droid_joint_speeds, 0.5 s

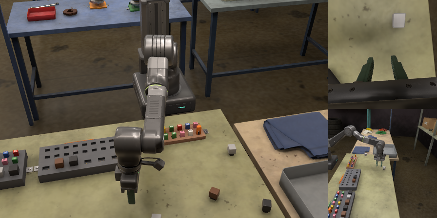R joints 16 66 31 0 83 -91, 739 -264 88, 0 0 -100, 97 -26 0, 36. Torso joints 509. Base. Camera 1478 -339 971, -78 18 -60, 23 97 0

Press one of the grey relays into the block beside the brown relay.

[-0.18, 0.29, -0.47, -0.01, 0.18, 0.28, 0.67, 0.000, 0.000, 0.000, 0.000]
